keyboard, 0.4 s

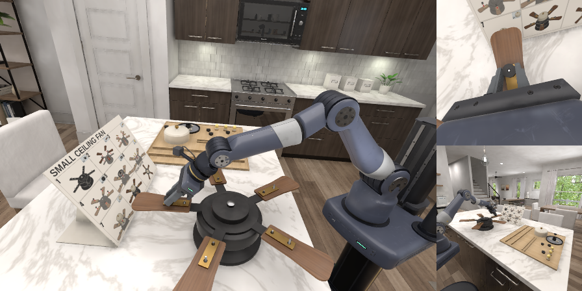R -117 474 518, -64 77 -2, -3 0 100, 27. Base. Camera 614, 3 47 88, 100 -7 0

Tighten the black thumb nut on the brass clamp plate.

> a2 r1 s3 e33 x10
